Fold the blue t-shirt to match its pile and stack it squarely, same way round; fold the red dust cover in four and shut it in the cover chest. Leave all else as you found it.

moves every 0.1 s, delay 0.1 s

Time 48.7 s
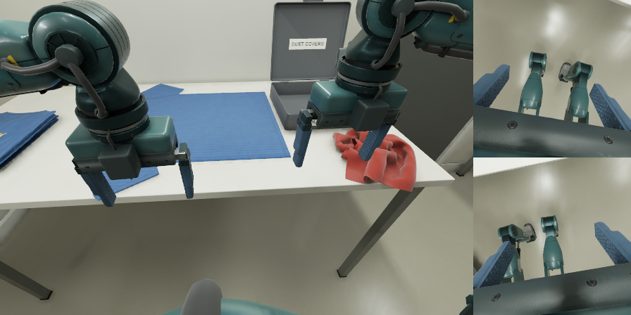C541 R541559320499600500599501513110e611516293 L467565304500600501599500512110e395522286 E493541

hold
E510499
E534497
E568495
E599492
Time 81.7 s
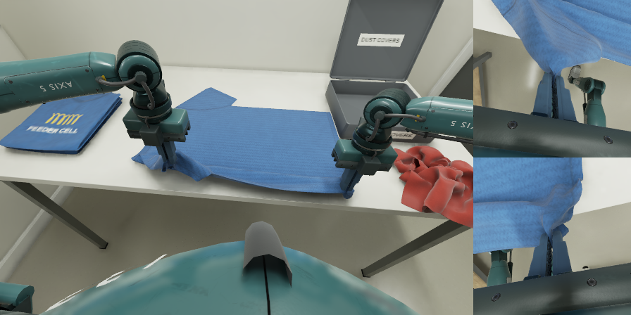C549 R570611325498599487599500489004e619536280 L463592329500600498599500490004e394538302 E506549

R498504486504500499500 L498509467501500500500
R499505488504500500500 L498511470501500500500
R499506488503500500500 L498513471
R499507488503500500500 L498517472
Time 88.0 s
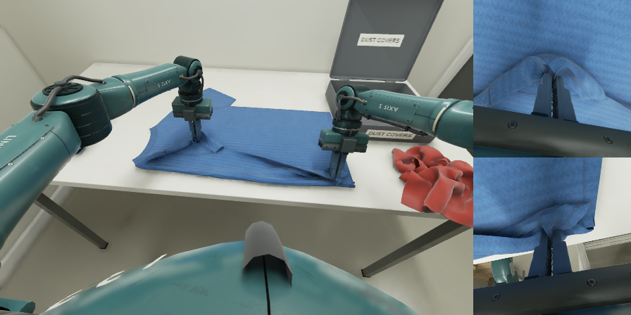C549 R571621342496590456599500489004e595548299 L469619380499599490599500489004e437551319 E506549

L500502501
R500501501 L500503501
R500501502 L500503501
R500501502 L500504502
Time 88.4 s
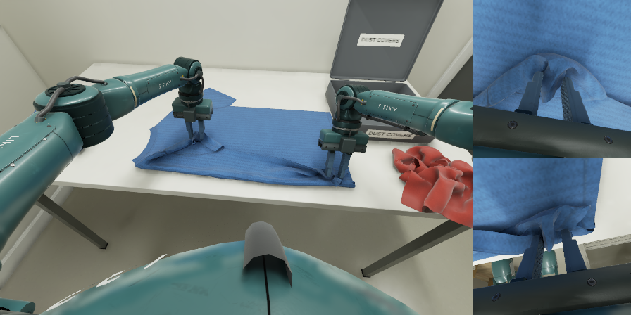C549 R572622343496590456599500489030e595548299 L468620381499599490599500489030e438552319 E506549

R500501502 L500504502
L500503501
R500501502 L500501501
R501499504501500500500 L500499503
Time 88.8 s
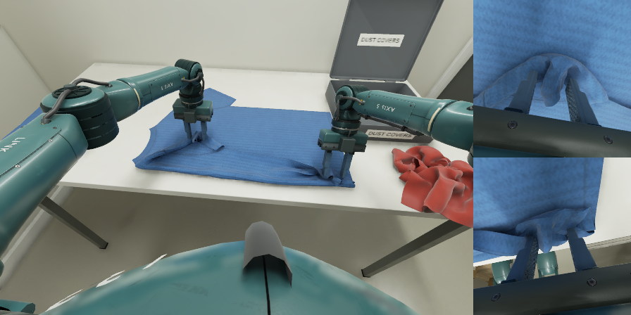C549 R572622344496590456599500489040e594548300 L469621381499599490599500489040e440552319 E506549

R501497508503500500500 L501496506501500500500
R502495513505500500500 L501493509503500500500
R501493516506500500500 L501490511504500500500
R501490518508500499500 L501488511504500500500
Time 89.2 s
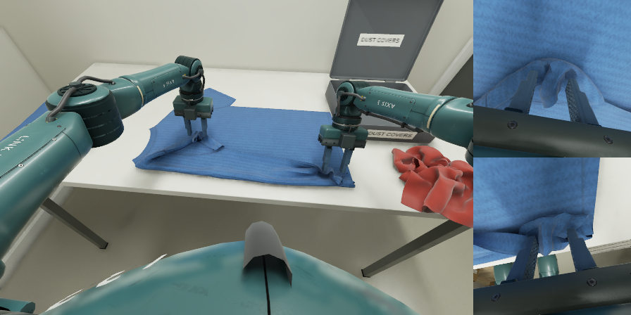C549 R572621348496592461599500489040e593548300 L469619384499600493599500489040e442552319 E506549

R501489517509500499500 L501488510504500500500
R501488516509500499500 L500487509504500499500
R501487516509500499500 L500486509505500499500
R500486515509500499500 L500486508505500500500
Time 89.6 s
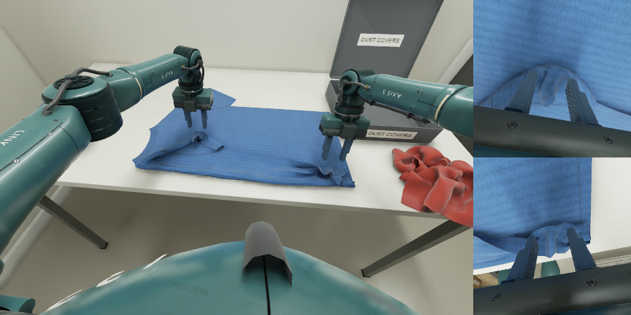C549 R572615355497596473599500490040e594544300 L469614389500600499599500489040e442549320 E506549

R499485514509500499500 L500486508505500500500
R500484513510500499500 L500485508505500499500
R500482513510500499500e508485497 L501485507505500499500
R499481512509500499500e506484496 L501484506505500499500
